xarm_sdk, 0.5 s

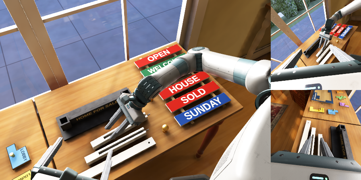R 527 90 132, 27 63 -73, 92 -39 0, 38. L 437 253 391, 49 -68 -55, -86 -46 -19, 128. Base. Camera 179 340 951, 39 -47 -79, -78 -63 -2
right.set_servo_cartesian([526.9, 90.2, 132.3, 179.8, -43.2, 67.1])
right.set_gripper_position(254)
left.set_servo_cartesian([436.7, 252.5, 391.0, -160.8, -54.2, -77.6])
left.set_gripper_position(850)
base.move(0.0, 0.0, 0.0)

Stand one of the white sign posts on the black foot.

right.set_servo_cartesian([516.3, 110.7, 64.0, 180.2, -44.7, 68.1])
left.set_servo_cartesian([436.9, 252.2, 391.2, -160.7, -54.2, -77.7])
base.move(-0.1, -0.1, 0.0)
